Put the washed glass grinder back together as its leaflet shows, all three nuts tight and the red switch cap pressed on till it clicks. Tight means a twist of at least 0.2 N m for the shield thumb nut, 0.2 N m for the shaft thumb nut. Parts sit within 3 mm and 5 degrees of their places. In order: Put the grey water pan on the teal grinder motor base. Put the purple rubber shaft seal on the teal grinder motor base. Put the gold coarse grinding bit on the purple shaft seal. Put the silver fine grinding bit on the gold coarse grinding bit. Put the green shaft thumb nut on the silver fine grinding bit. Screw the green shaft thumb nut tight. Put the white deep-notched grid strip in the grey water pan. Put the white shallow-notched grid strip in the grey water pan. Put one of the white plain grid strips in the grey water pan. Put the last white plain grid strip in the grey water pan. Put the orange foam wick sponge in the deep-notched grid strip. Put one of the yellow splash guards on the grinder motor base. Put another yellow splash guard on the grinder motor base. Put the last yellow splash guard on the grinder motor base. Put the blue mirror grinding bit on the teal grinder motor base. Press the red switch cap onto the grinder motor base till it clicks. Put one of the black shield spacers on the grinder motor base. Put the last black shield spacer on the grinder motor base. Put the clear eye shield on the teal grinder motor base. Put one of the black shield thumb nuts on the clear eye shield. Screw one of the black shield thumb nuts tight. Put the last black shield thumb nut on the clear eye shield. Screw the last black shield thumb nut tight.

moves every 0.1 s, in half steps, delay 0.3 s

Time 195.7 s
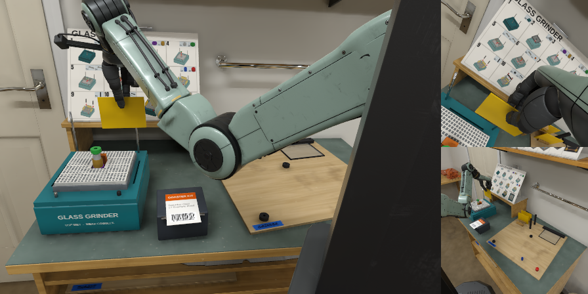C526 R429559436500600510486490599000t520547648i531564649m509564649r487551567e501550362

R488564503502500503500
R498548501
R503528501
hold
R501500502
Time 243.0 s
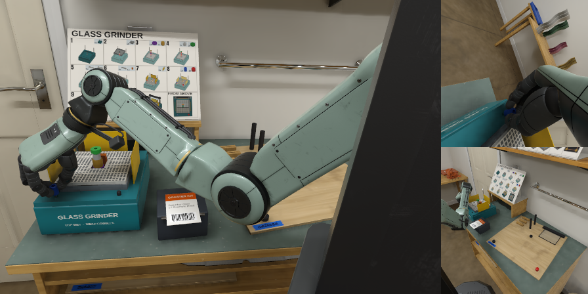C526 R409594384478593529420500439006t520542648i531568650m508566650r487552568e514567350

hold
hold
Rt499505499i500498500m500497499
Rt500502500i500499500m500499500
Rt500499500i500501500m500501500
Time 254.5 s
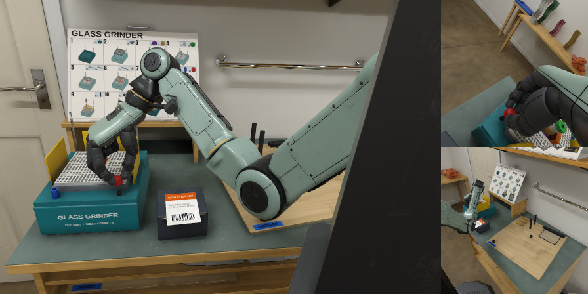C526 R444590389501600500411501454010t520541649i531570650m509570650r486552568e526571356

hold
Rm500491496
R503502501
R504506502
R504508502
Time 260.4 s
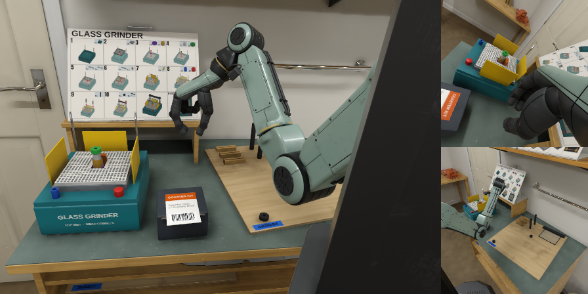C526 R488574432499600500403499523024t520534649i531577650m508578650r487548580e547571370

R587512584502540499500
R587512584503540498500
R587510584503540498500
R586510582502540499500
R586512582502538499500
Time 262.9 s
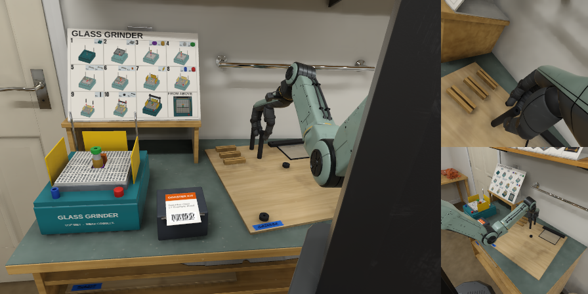C526 R542599485500600500454500589018t520537649i531574650m508575650r487548580e565568379

Rt500504500i500494500m500495500
Rt500501500i500499500m500499500
Rt500506498i499498499m500498498r500500499
Rt501510496i499497498m500496497r500500496
Rt501512496i499495498m500494497
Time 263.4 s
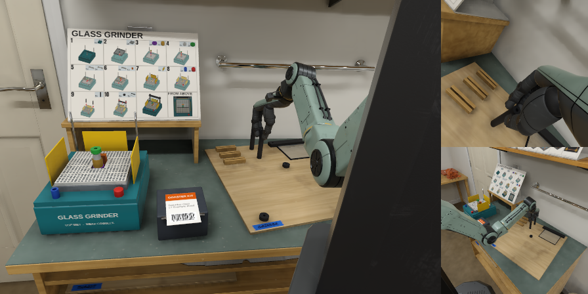C526 R542599485500600500454500589009t520540649i531568651m508569651r487548580e565568379

Rr500500496
Ri499494498r500500497
R501496497t500510497r500500497
R499480498r500500497
R500462500r500501497
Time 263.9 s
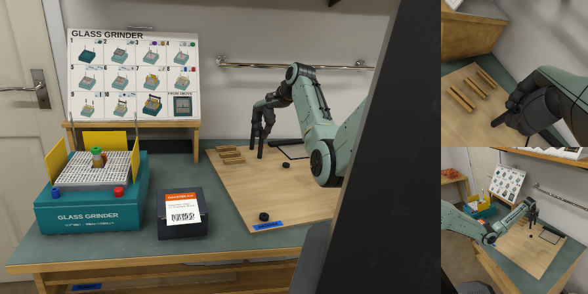C526 R542599485500600500454500589007t520542648i531568650m508569650r487548576e565568379

R494440499
R484422494500502500500r500501497
R463410488
R440408482
R419422475499502498500r500501498
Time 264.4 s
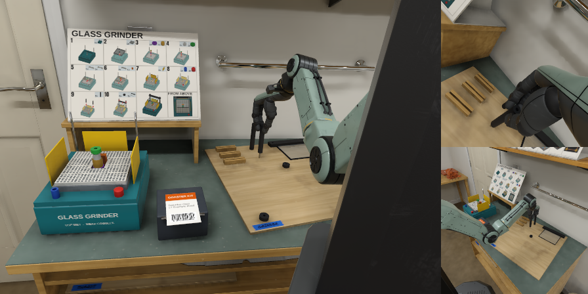C526 R541588484500600501454499589007t520542648i531568650m508569650r487549571e564566382

R404438470500504500500
R393454465500504500500
R388464464500504500500
R388470464
R388470464500502500500
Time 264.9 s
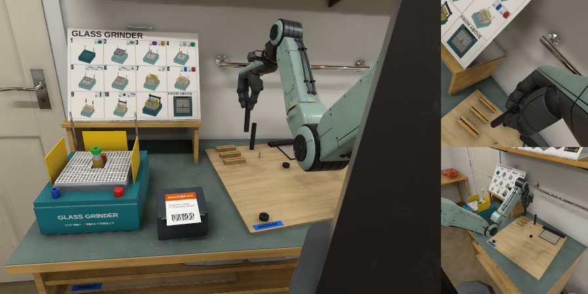C526 R520567478500600501457499590007t520542648i531568650m508569650r487551568e551562385

R388470464500504500500
R388470464501504502500
R389470463501504502500
R389472463
R388472464500502500500
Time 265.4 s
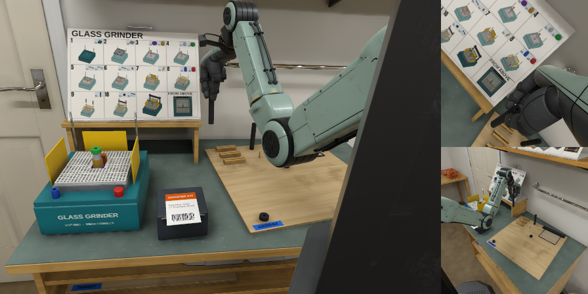C526 R489559467500600502460499592007t520542648i531568650m508569650r487551567e533558383

R388470464501504502500
R389470463501504502500
R388470461501504502500
R389470463501504502500
R389470463
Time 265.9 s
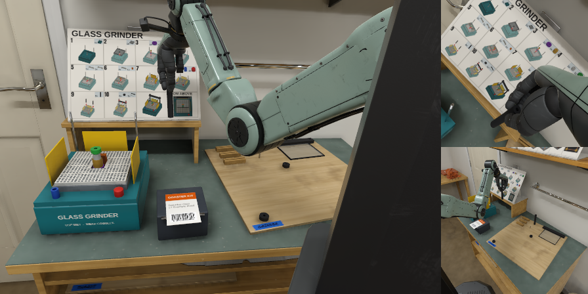C526 R457551457500600502463498593007t520542648i531568650m508569650r487551567e514548379

R388470464501502502500
R388470464503504501500
R392474464503504501500
R396478466501504502500
R405486469
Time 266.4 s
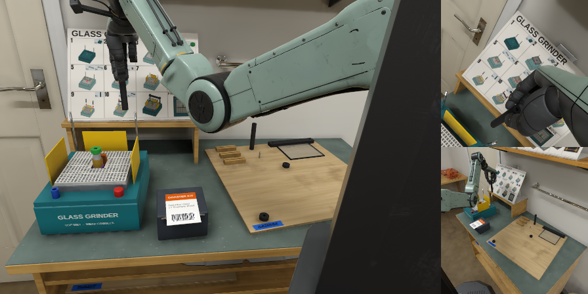C526 R426543447500600502467498594007t520542648i531568650m508569650r487551567e495532374

R419496475502502503500
R445514482
R470524491
R489520498
hold
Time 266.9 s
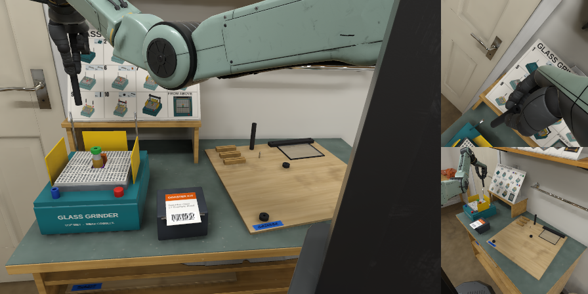C526 R400539438500600503470498595007t520542648i531568650m508569650r487551567e483513368

R501502502
hold
hold
R503500501
R504502502501502502500
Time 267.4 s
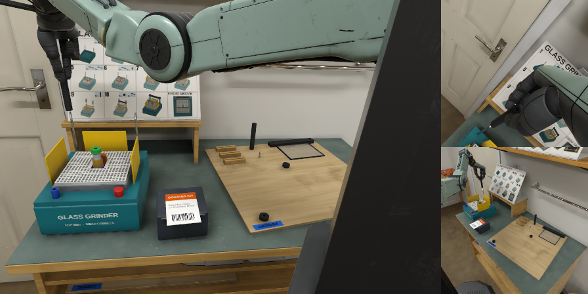C526 R397543437499600503470497595007t520542648i531568650m508569650r487551567e482514368

R501506502
R500510500
R500510500
R500510500
R502510499
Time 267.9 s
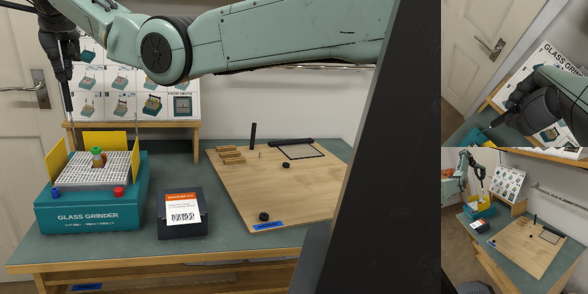C526 R398544437499600504470496595007t520542648i531568650m508569650r487551567e483515368

R502510499
hold
R500502500
hold
hold
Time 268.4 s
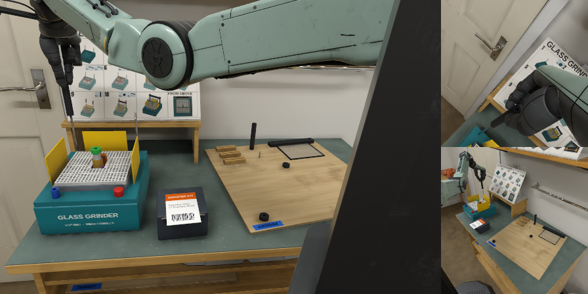C526 R397547437498600504470496595007t520542648i531568650m508569650r487551567e483517367

hold
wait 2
R502516499
R502534499
R500546500
R498546501
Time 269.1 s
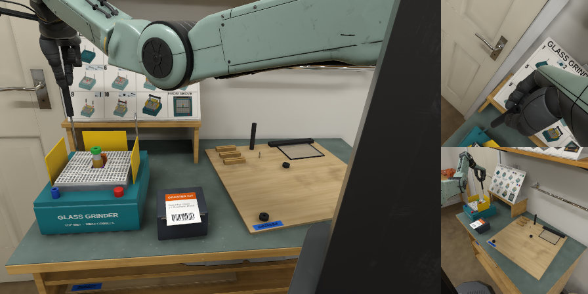C526 R397548437499600504470496595007t520542648i531568650m508569650r487551567e483517367

R500550500
R502550499
R502548499
R502548499
R500550500
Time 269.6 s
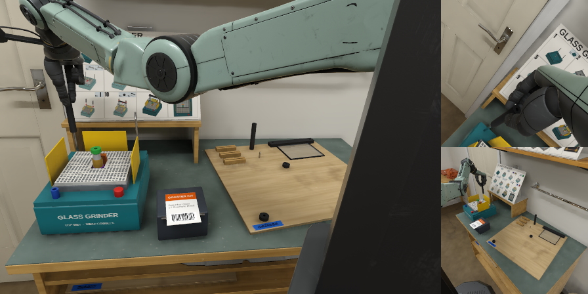C526 R397562437499600503470496595007t520542648i531568650m508569650r487551567e485523366

R500548500
R500540500
R500528500500500500500
R502514499
hold
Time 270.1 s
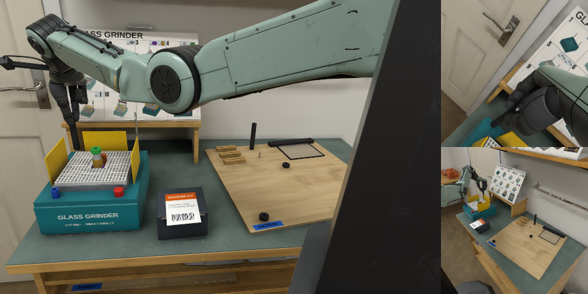C526 R397574437499600503470496595007t520542648i531568650m508569650r487551567e486526366

hold
hold
Rt500505499i499497499m500498499r500501500
R500500500t500501500i500499500m500499500r500500501
Rt500499500i500501500m500501500r500499500
Ri500501500r500499500
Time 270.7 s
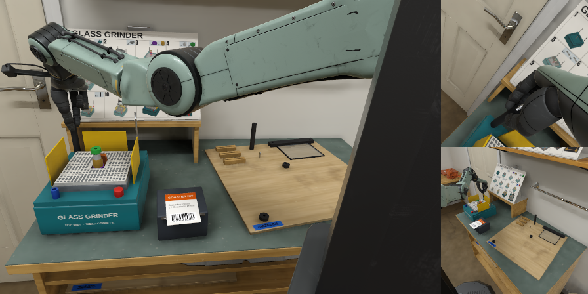C526 R398577437499600503470496595007t520542648i531568650m508569650r487551567e486526365

Rt500499500i500501500m500501500
Ri500502500m500502500
Rt500495500i500506500m500506500
Rt500494500i500508500m500508500r500499506
Rt499496500i500506500m500505500r500498509
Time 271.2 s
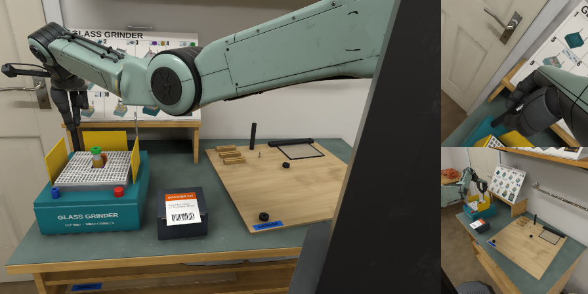C526 R397577437499600503470496595011t520540649i531569650m508571650r487550568e486526365

Rt499499500m500501500r500499509
R500490500r500500506
R500472500
R503450501r500500502
R507432500
